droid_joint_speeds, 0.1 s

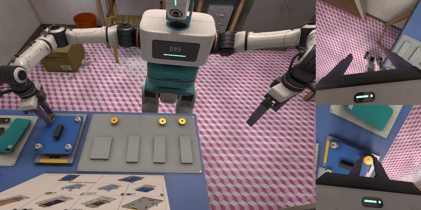R joints 96 80 -89 84 90 -98 74, 421 -545 70, 0 0 -100, -94 -34 0, 40. L joints 146 62 -125 102 -63 101 -110, 399 354 216, 0 0 -100, 58 -81 0, 128. Torso joints 390. Base. Camera 797 -23 743, -60 -4 -80, -10 99 3

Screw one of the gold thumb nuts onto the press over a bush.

[-0.11, 0.01, 0.13, 0.03, -0.03, -0.01, -1.96, 0.69, 0.01, 0.00, 0.00, 0.00, 0.00, 0.01, 0.00, 0.00, -0.002, 0.000, 0.000, 0.00]
